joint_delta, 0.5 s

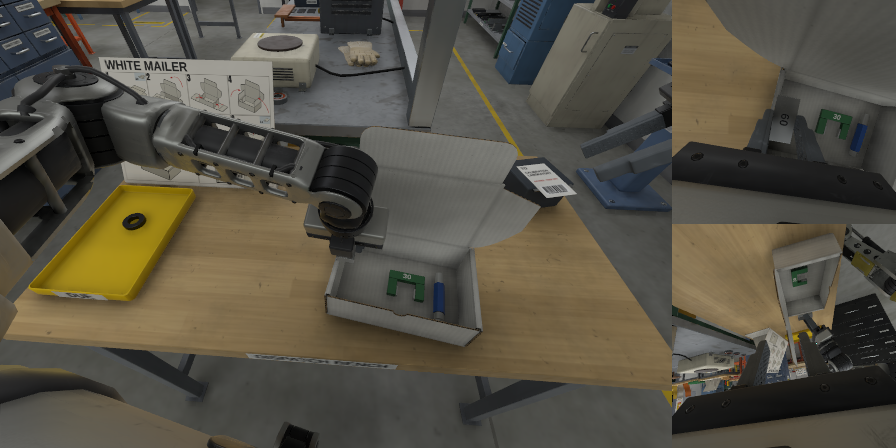R joints 108 58 -106 82 -38 76 -74, 488 -224 1090, -2 71 -71, -100 -3 0, 41. L joints 83 31 -98 120 59 -85 96, 403 79 913, 34 3 -94, 6 -100 -1, 29. Torso joints 428. Base. Head 16 49. Camera 115 21 1298, 64 18 -75, 27 -96 0

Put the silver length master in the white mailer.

R499501500500500499499500 L419412439373406581501471 T501 B500500500
